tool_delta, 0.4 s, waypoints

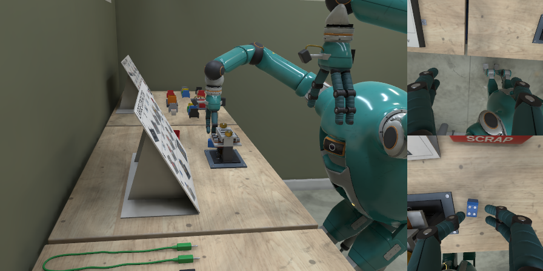R 45 383 1191, 1 100 0, -12 0 99, 35, tips 0 -27 145, 12 25 147, -12 27 147. L 284 169 715, 0 100 0, -15 0 99, 126, tips 0 75 145, 12 -74 147, -12 -74 147. Base. Camera 443, 1 32 95, 100 -3 0

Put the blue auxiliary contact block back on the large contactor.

R499494533500500517499t500501499i500499499m500500500 L500500500
